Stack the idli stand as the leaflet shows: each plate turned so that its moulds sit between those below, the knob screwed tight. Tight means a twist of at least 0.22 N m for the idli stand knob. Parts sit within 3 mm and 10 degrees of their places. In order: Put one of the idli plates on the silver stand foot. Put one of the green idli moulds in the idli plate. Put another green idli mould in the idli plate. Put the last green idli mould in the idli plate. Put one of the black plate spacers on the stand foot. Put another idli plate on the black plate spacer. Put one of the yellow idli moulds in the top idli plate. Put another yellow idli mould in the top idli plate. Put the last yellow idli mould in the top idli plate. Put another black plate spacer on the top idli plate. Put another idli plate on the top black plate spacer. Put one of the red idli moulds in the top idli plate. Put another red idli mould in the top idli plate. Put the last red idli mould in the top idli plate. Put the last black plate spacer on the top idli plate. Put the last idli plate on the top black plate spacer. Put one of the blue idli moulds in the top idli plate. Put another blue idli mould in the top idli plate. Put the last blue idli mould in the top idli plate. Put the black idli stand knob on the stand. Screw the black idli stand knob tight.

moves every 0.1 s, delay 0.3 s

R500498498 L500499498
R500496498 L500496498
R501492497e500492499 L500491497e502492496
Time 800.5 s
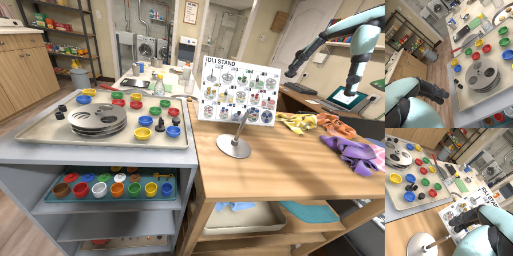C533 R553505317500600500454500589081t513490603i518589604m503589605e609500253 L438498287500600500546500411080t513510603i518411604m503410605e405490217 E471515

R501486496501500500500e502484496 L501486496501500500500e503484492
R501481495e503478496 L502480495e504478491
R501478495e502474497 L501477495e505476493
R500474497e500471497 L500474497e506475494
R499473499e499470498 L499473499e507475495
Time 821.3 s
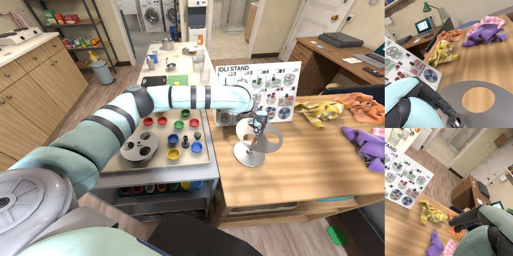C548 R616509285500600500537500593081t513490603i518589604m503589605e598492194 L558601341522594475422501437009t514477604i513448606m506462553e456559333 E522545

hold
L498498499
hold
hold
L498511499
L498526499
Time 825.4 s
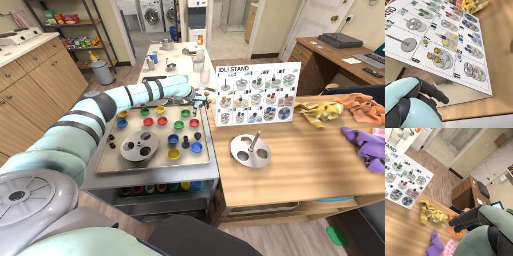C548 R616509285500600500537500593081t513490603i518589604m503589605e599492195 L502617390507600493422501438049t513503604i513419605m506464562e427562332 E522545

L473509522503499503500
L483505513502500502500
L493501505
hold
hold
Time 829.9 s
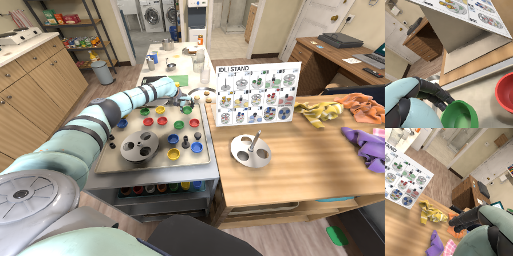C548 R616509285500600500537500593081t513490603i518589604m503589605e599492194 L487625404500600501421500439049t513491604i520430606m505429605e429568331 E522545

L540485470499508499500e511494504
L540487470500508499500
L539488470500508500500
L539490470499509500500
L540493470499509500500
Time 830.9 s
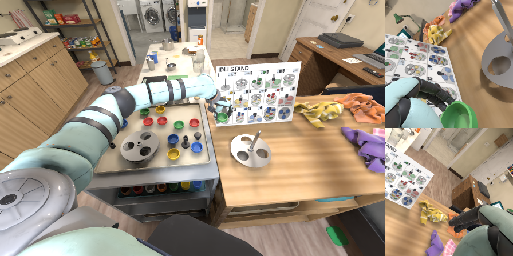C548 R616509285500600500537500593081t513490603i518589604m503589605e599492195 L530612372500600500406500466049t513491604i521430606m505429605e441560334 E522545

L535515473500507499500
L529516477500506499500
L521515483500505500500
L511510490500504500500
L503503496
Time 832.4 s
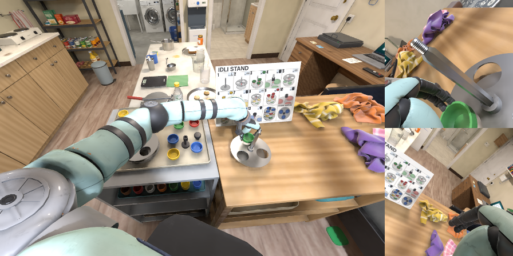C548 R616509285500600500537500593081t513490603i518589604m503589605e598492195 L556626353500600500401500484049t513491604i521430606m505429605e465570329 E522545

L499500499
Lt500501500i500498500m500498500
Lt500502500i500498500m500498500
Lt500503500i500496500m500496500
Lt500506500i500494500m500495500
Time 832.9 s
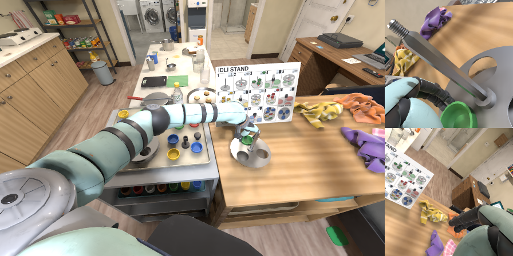C548 R616509285500600500537500593081t513490603i518589604m503589605e598492195 L557630353500600500401500484052t513493604i520429606m505428605e466572328 E522545

hold
hold
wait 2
L497498500
hold
L498499499
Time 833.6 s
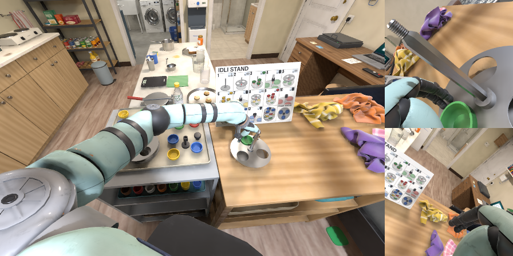C548 R616509285500600500537500593081t513490603i518589604m503589605e598492195 L557630353500600500401500484064t513499605i520423606m505423605e466572328 E522545

hold
hold
L496486500
L491475502500501500500
L476477507500504500500
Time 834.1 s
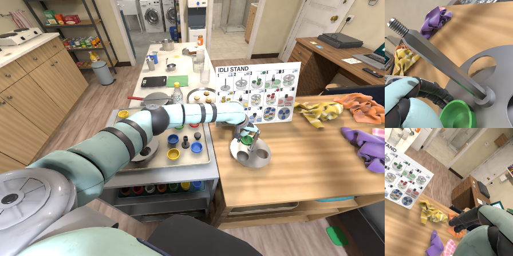C548 R616509285500600500537500593081t513490603i518589604m503589605e599492195 L556630353500600500401500484064t513499605i520423606m505423605e465572328 E522545

L461483513499507500500t499503500i500497500m500497500
L452490516499509500500t499504500i500496500m500496500
L450495517500510500500
L450498518500509500500t500502500
L450499517499509500500
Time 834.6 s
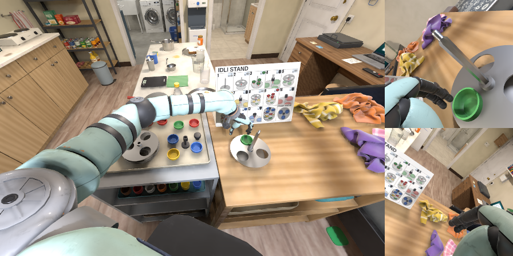C548 R615509285500600500537500593081t513490603i518589604m503589605e598492195 L544621358500600500400500491067t513500605i520421606m505421605e455568332 E522545

L450500517499509500500
L450501517500509500500
L450502517500509501500
L450502518499509501500e483498498
L451502517499509500500e485497498
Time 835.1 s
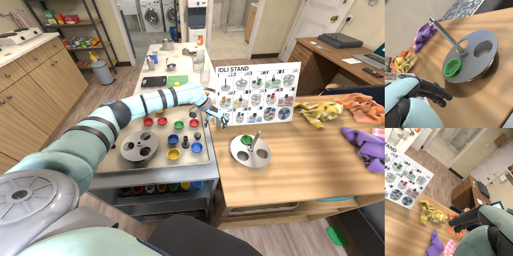C548 R616509285500600500537500593081t513490603i518589604m503589605e599492195 L517621368501600500400501509072t513503604i520418606m505419605e435569331 E522545

L451503517500509500500
L452503517500509501500
L454503516500509501500
L463503512500507500500
L473502508500505500500
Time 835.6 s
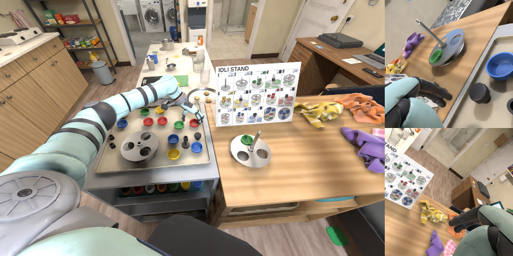C548 R616509285500600500537500593081t513490603i518589604m503589605e599492195 L490622377501600500404501526072t513503604i520418606m505419605e425569329 E522545

L486500504
L496499501500501501500
hold
hold
hold
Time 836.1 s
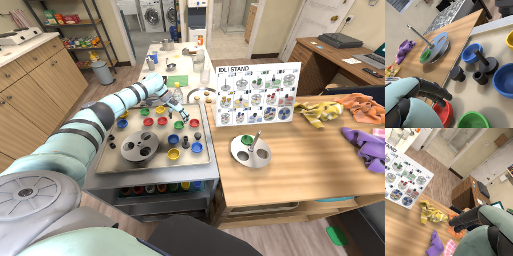C548 R616509285500600500537500593081t513490603i518589604m503589605e599492194 L475624383501600500407501536072t513503604i520418606m505419605e424569329 E522545

hold
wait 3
L500510499
L500520500501500501500t500497500i500502500m500502500
L500520500t500495500i500504500m500505500
L500516499
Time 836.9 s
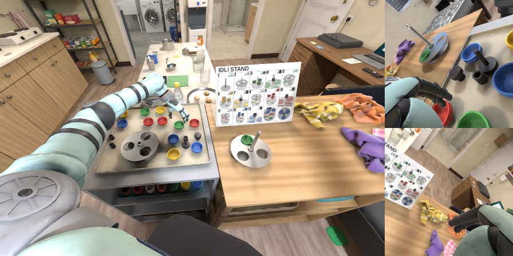C548 R616509285500600500537500593081t513490603i518589604m503589605e599492195 L475624383500600499407501536072t513503604i520418606m505419605e424569329 E522545

L499509499t500496500i500503500m500505500
L499503499t500495500i500503500m500505500
Li500504500m500505500
Lt500495500m500505500
Lt500496500i500504500m500505500
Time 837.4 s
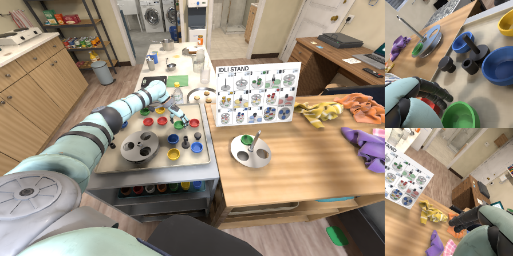C548 R616509285500600500537500593081t513490603i518589604m503589605e599492194 L475634383500600500407500536063t513498605i520422606m505423605e428573329 E522545

Lt500496500i500503500m500505500
Lt500501500i500504500m500500499
Li500504500m500499500
Li500504500
Lt500499500i500499500m500501500
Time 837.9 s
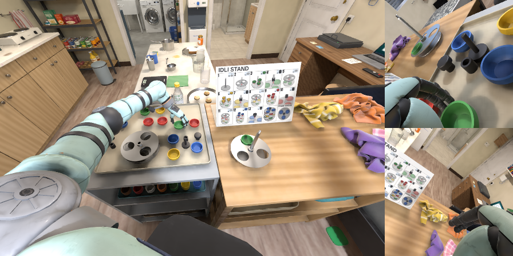C548 R616509285500600500537500593081t513490603i518589604m503589605e599492195 L475634383500600500407499536052t513494605i520428606m505429606e429574329 E522545

L500496498t500494500i499500500m500503500
L503486497t500489500i499502500m500505500
L507477494t500488499i499505499m500505499
L520477484m500506499e488490500
L534482475t500489499i500507499m500507498
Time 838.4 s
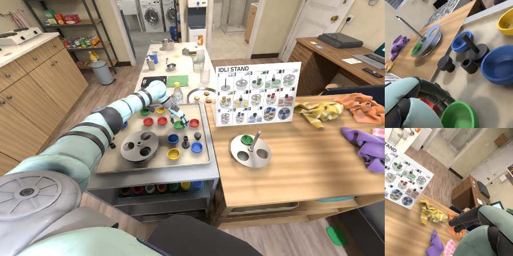C548 R616509285500600500537500593081t513490603i518589604m503589605e599492195 L475634383500600500407499536052t513494605i520429606m505429605e428573329 E522545

L541487471m500507499
L543491470i500506500
L543494469m500506499
L543494469
L542494470
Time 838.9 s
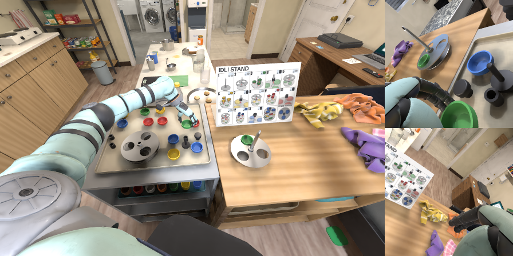C548 R616509285500600500537500593081t513490603i518589604m503589605e599492195 L489624374499600501407499536049t513492604i520430605m505430605e424570329 E522545

L542496470e519500504
L542496470
L542497470
L542497470
L541498470
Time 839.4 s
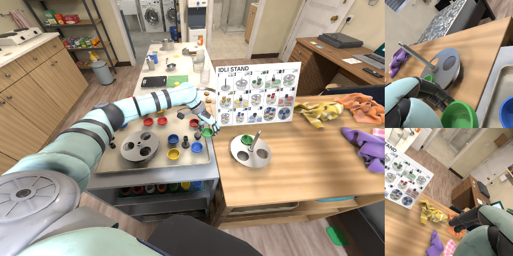C548 R616509285500600500537500593081t513490603i518589604m503589605e599492195 L513622357499600501407499536049t513492604i520431605m505430605e431570330 E522545

L541498470
L539499471
L532500476
L523500483
L511500491
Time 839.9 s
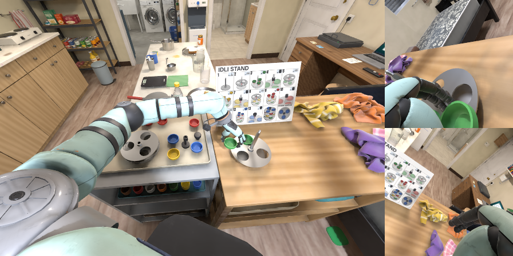C548 R616509285500600500537500593081t513490603i518589604m503589605e598492195 L537621341499600500407499536049t513492604i520431605m505430605e447571331 E522545

hold
hold
hold
hold
L499498499
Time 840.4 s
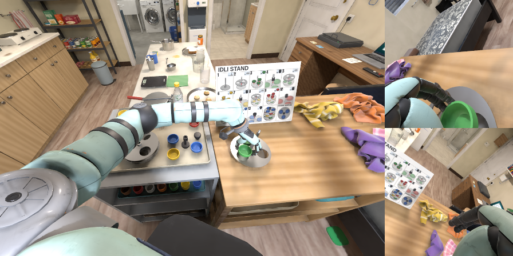C548 R615509285500600500537500593081t513490603i518589604m503589605e598492195 L548622334499600500407499536049t513492604i520431605m505430605e456572330 E522545

L499503499
L499512499
L499515499
L499513499
L499509499t501494500i500503500m500503500
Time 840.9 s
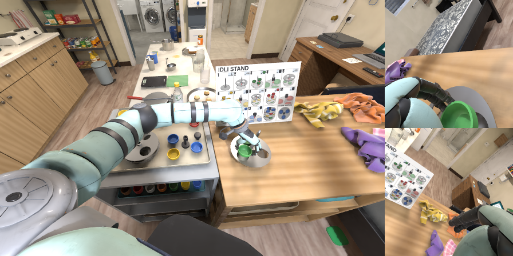C548 R616509285500600500537500593081t513490603i518589604m503589605e598492195 L548623334500600500407499536049t513492604i520431605m505430605e456573330 E522545

L499504499t499500500i500500501m500501500
Lt500501500i500499500m500499500
Lt500502500i500498500m500498500
Lt500502500i500498500m500497500
Lt500503500i500497500m500497500
